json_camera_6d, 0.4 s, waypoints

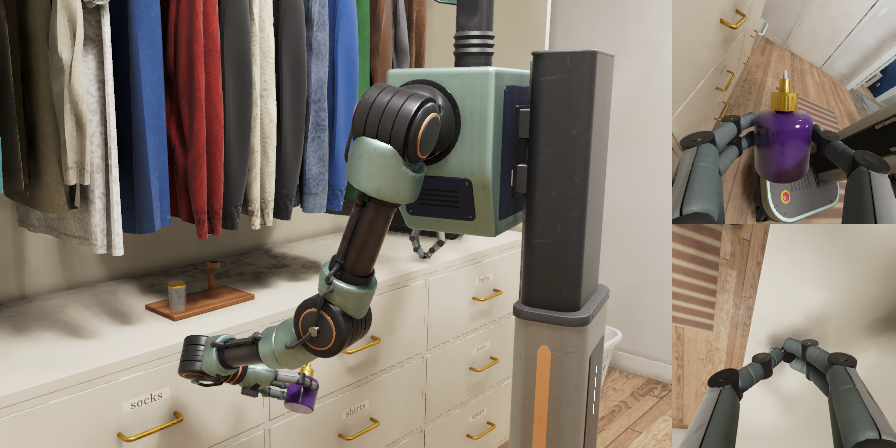R 258 82 1939, -9 97 24, -90 -18 41, 2, tips 0 -9 144, 12 8 145, -12 13 146. L -71 330 1355, 76 36 55, 65 -30 -70, 53, tips 0 34 145, 12 -36 147, -12 -35 146. Base. Camera 1298, 0 -98 -20
{"right": {"position": [0.258, 0.082, 1.939], "rotation": [-0.436, 0.176, -0.882, -0.895, -0.183, 0.406], "gripper": 0.002, "thumb": [0.000, -0.009, 0.144], "index": [0.012, 0.008, 0.145], "middle": [-0.012, 0.013, 0.146]}, "left": {"position": [-0.071, 0.330, 1.355], "rotation": [0.093, -0.883, 0.460, 0.649, -0.297, -0.701], "gripper": 0.053, "thumb": [0.000, 0.034, 0.145], "index": [0.012, -0.036, 0.147], "middle": [-0.012, -0.035, 0.146]}, "base": [0.000, 0.000, 0.000]}

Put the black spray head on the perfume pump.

{"right": {"position": [0.257, 0.047, 1.924], "rotation": [-0.380, 0.039, -0.924, -0.905, -0.221, 0.363], "gripper": 0.000, "thumb": [0.000, 0.001, 0.139], "index": [0.012, 0.003, 0.144], "middle": [-0.012, 0.002, 0.142]}, "left": {"position": [-0.072, 0.329, 1.354], "rotation": [0.093, -0.883, 0.460, 0.649, -0.296, -0.701], "gripper": 0.038, "thumb": [0.000, -0.003, 0.129], "index": [0.012, -0.003, 0.138], "middle": [-0.012, -0.002, 0.135]}, "base": [0.000, 0.000, 0.000]}
